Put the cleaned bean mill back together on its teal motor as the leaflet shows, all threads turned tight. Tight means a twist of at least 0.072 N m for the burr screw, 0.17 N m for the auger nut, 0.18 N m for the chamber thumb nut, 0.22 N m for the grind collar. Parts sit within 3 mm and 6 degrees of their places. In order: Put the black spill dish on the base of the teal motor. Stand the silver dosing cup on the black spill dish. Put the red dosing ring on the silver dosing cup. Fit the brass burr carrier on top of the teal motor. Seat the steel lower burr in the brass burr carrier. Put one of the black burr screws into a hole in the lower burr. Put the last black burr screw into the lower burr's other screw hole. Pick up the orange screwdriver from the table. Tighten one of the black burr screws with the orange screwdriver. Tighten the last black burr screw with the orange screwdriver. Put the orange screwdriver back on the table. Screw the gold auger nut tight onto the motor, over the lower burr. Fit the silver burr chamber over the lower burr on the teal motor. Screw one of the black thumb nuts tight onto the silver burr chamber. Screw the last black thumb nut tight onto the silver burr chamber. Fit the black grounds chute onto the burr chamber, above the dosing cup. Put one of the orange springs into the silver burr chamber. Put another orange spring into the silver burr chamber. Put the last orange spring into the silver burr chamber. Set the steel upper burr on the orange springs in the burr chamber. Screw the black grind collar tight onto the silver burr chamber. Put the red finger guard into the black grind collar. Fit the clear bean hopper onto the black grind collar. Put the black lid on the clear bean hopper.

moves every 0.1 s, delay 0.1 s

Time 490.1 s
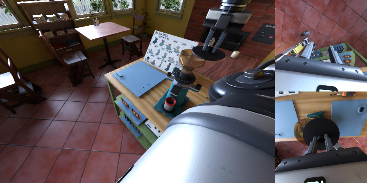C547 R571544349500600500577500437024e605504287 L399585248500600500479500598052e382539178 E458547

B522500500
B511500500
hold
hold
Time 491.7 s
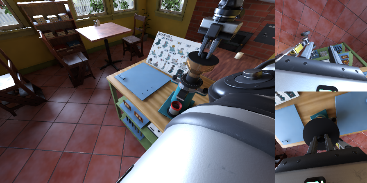C547 R569551350500600500565500424024e605504288 L399585248500600500479500598052e382539178 E458547

R500500500500500500516
hold
hold
hold
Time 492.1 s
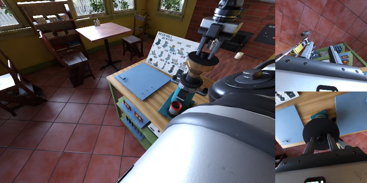C547 R569551350500600500565500424040e605504288 L399585248500600500479500598052e382539178 E458547

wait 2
R500483500
R498468498e496489500
R487474487e495483494
R474488476500500500540e498488491
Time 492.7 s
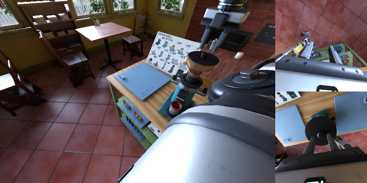C547 R566541346500600500565500424040e604500287 L399585248500600500479500598052e382539179 E458547

R464494468500500500540e499493493
R460494465500500500540
R460493463500500500537
R461493464
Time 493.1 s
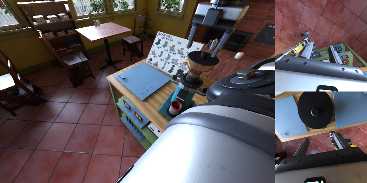C547 R551538333500600501565500424110e603497285 L399585248500600500479500598052e382539179 E458547

R468495470
R476497478
R486499488
hold
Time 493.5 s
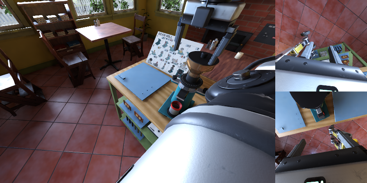C547 R540537323501600500565500424110e601495287 L399585248500600500479500598052e382539179 E458547

hold
hold
hold
hold
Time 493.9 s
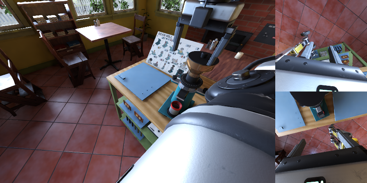C547 R540537323500600500565500424110e601495287 L399585248500600500479500598052e382539179 E458547

hold
hold
hold
hold
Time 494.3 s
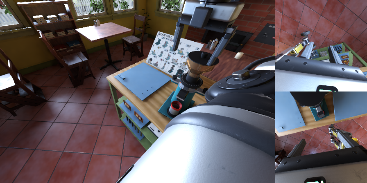C547 R540537323500600500565500424110e601495287 L399585248500600500479500598052e382539179 E458547

hold
hold
hold
hold
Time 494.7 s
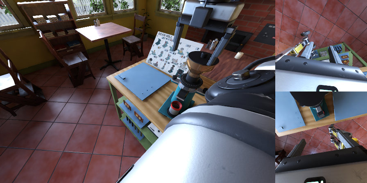C547 R540537323500600500565500424110e601495287 L399585248500600500479500598052e382539179 E458547

done
